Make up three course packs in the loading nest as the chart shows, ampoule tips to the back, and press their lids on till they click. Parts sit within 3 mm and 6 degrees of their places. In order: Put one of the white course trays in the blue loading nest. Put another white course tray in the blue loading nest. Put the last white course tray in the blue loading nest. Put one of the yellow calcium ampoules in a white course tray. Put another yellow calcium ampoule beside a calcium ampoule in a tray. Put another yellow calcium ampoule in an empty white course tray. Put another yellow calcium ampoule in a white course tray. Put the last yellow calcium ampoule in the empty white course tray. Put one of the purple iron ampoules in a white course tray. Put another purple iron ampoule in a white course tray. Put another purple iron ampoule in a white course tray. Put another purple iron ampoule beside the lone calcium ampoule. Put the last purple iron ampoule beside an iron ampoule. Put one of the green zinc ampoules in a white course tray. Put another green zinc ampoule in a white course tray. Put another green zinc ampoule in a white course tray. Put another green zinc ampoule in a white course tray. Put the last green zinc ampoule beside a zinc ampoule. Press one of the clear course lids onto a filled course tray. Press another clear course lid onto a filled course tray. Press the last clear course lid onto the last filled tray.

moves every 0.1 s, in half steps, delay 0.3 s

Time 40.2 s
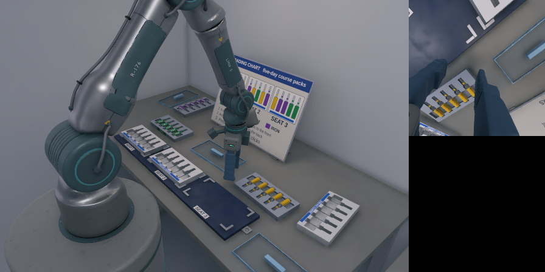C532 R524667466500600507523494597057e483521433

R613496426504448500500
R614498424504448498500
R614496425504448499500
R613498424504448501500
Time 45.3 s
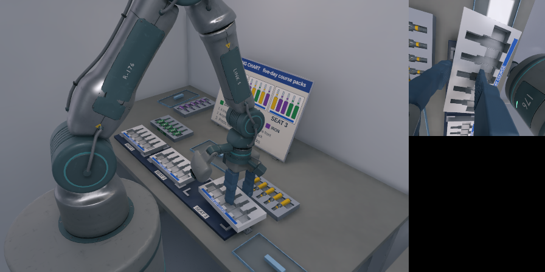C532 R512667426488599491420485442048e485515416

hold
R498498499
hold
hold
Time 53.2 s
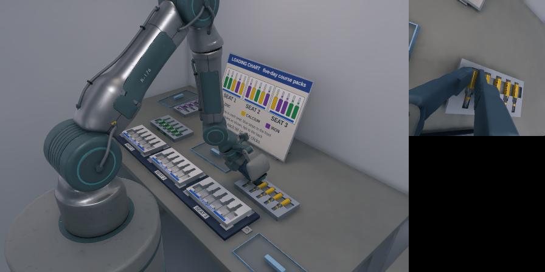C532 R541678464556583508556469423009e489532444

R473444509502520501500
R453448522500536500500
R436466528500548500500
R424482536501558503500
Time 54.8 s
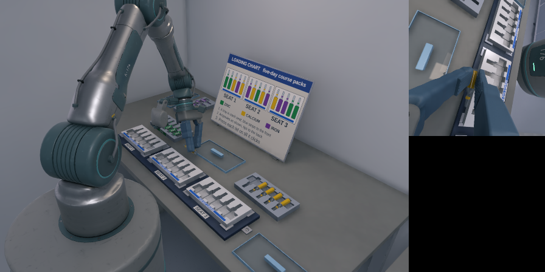C532 R481667495508584446418474449009e457540471

R390498561502588501500
R391498564502588500500
R393498564502590500500
R396498565502590500500
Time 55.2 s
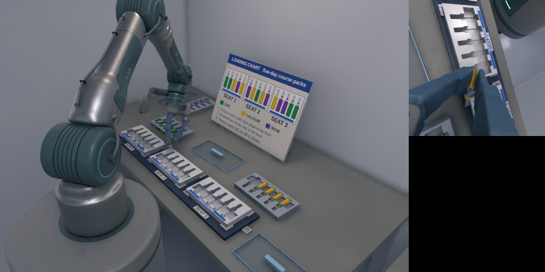C532 R459667508476584451403476506009e456545474

R404500558503584501500
R414502552501574502500
R440502536501554502500
R467502520500532500500
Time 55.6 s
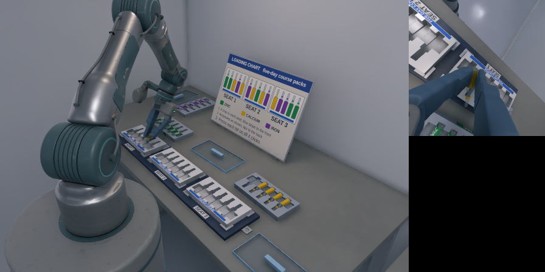C532 R440667520456584470420477555009e454544475

R488500508
hold
hold
hold
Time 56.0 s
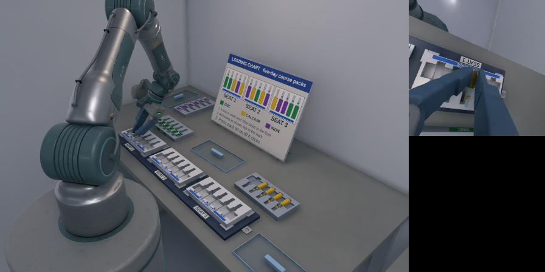C532 R429668527448584486442477578009e450542474

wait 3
R501496496
hold
hold
R500498497
R500500497
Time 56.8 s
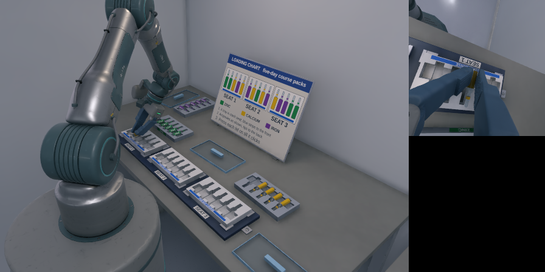C532 R430668527448584486442477578009e450542474

R504508498502502501500
R506520499
R506528499
R503528500
R500520497
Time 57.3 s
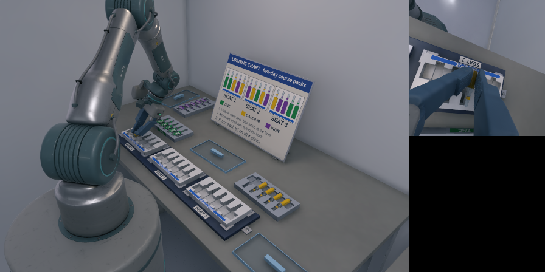C532 R430669527448584486442477578009e450542474

R500510497502500501510
R500502497500500500503
hold
hold
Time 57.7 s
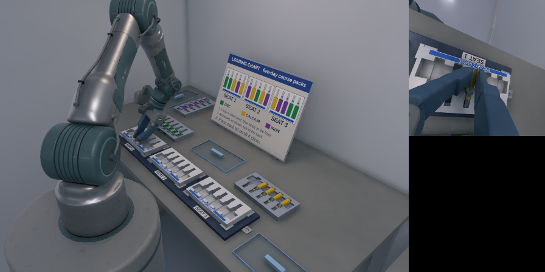C532 R431675527448584487443477578009e451546476

hold
hold
hold
R498490499
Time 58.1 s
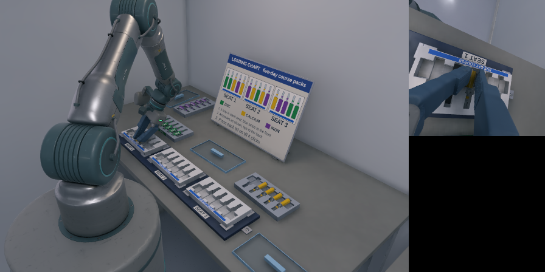C532 R431675527448584487443477578012e452546477

R500482497
R505466494502494501500
R517456485502486501500
R540460471501468498500
R565476453501448498500
R589488439500430500500
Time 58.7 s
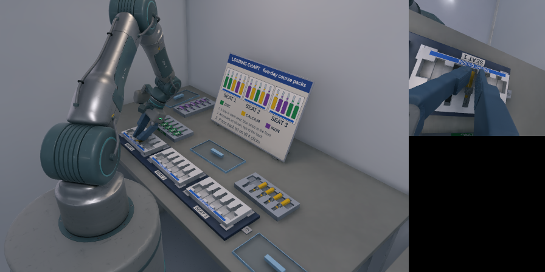C532 R431671527448584486441476577012e452543474

R603496430500418500500
R606498425500414500500
R607498426498414501500
R611498426498414500500
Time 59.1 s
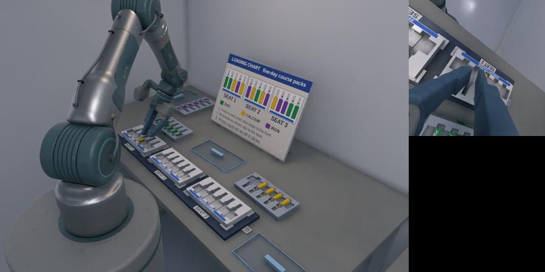C532 R445667517457584468416475548012e456543474

R613498426498412500500
R612498425498412498500
R613498427498412498500
R613498429498412499500
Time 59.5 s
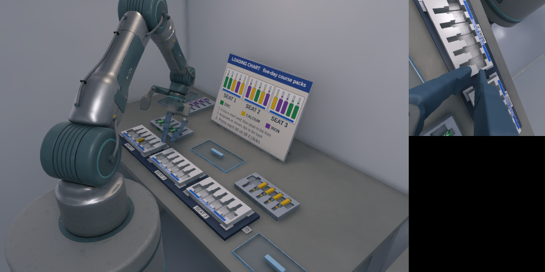C532 R464667505477584451404474500012e459543473

R616498429498412499500
R616498431498412499500
R616496431497414497500
R617496433498414497500
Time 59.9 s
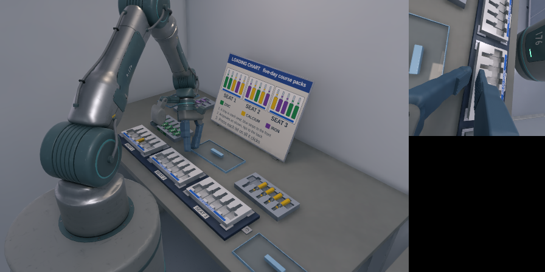C532 R487667490509584447421473444012e460538468

R616496436498414496500
R611496439497416497500
R602496443497420496500
R591498449498428498500
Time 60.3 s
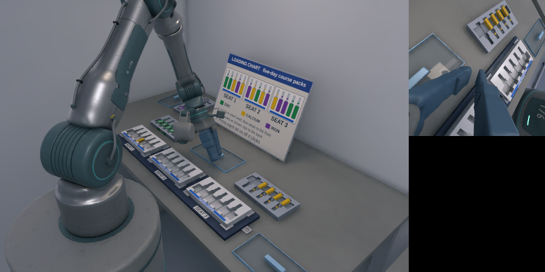C532 R510667477538584460467472410012e465530459

R583502452498436498500
R577504456499440498500
R565518462499448497500
R551530470499458497500
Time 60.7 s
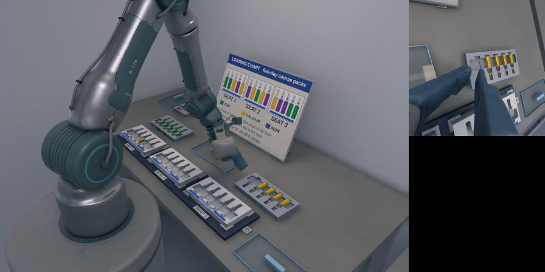C532 R533667464554584488525471408012e478524443

R530532481501474498500
R511522491501488498500
hold
hold
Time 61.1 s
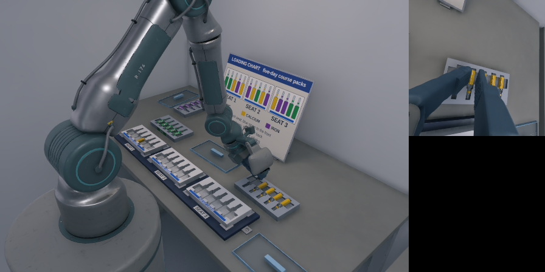C532 R545671458555583505552470420012e487526437

hold
hold
hold
hold
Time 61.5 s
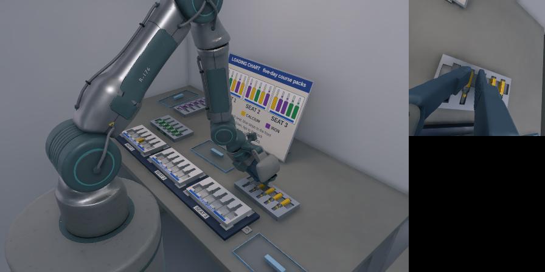C532 R546674457555583508556470423012e490528436

R497498500
hold
R499498502
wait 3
R497506498
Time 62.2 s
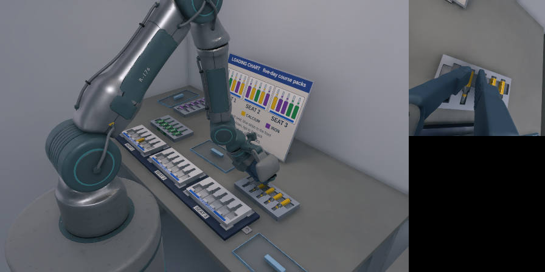C532 R546674457555583508556470423012e490528436

R497514498
R497520498
R497518498
R498512499498498499500
R498506499498498499495
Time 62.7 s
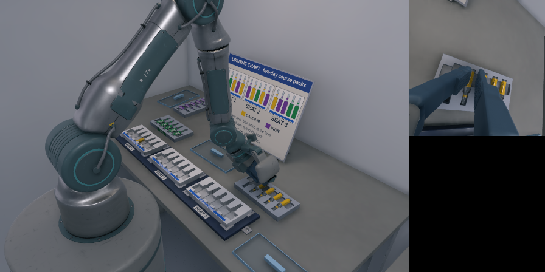C532 R546676457555583508556470423012e492530438

R497502500500500500500
hold
hold
R498498499500500500496
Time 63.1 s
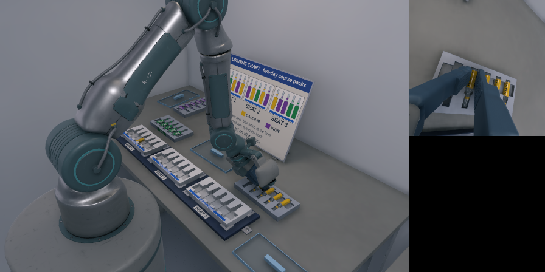C532 R546678457556583508556469423011e493532439

R498492499
R496480499500500500504
R485458503502510501500
R470442512502524501500
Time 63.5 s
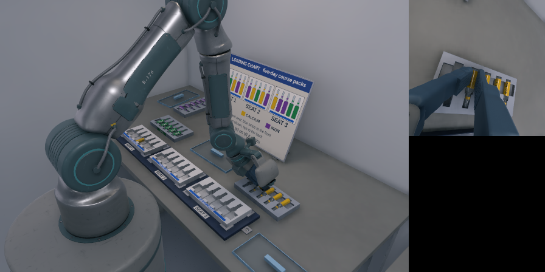C532 R546678457556583508556470423010e493532439

R450450522502540501500
R434470530503554502500
R423484534503562502500
R413494538505568504500
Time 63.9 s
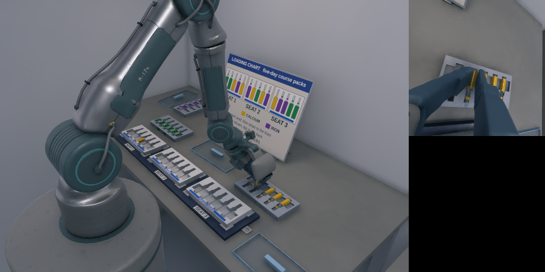C532 R543670459556583503547471417010e483524439

R403500541505574504500
R396502544506582503500
R390502549506588502500
R385502552508590501500
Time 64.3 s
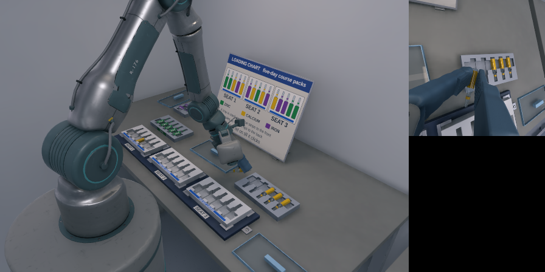C532 R527667466552583481507474404010e471525450

R382502555506592500500
R384500555506592499500
R386500557506592498500
R389500557506592497500
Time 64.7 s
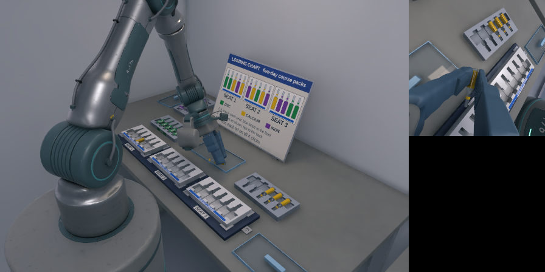C532 R506667477534584458450478416010e463531461

R390500557504592498500
R392500557504592497500
R393500558503594497500
R394498558501594496500
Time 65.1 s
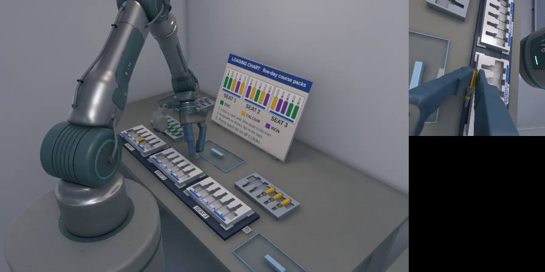C532 R486667487509585448412483456010e460536466

R395498559500592498500
R396498561500592498500
R399500558499590498500
R416504547499576498500
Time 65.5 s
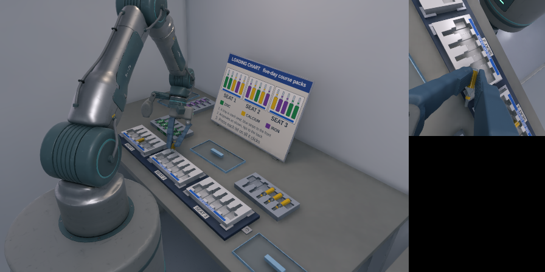C532 R462667501477586454404488525010e457540471

R437510536499558498500
R464512520500534500500
R485512508500516500500
hold
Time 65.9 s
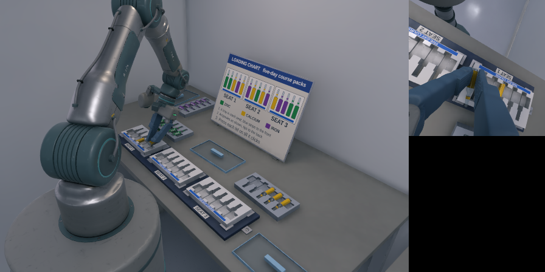C532 R443668512458586472432491573010e454539471

hold
hold
hold
hold
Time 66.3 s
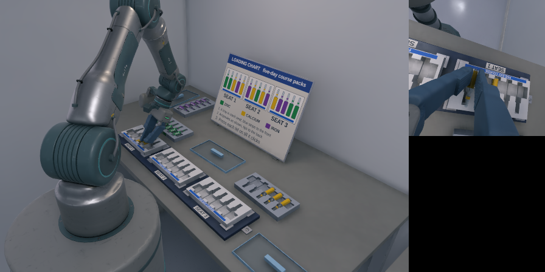C532 R440670514455586476441491580010e454540472

R501498496
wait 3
R501506498
R501514498502500501500
R502518497
